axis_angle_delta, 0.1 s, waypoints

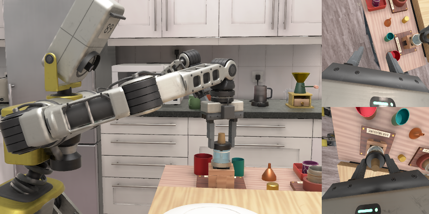R 490 67 133, 0 0 -100, 84 54 0, 53. L 448 302 185, 49 -17 -86, -33 -94 0, 66. Base. Camera 600 -1003 397, -26 96 -15, 97 26 -1

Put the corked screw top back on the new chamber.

right position: 0.0 -0.1 -0.1; rotation: -0.01 0.00 -1.00 41.0; gripper: 4.3
left position: -0.1 0.0 0.0; rotation: 0.72 0.28 0.64 0.2
base: -0.1 0.0 0.0
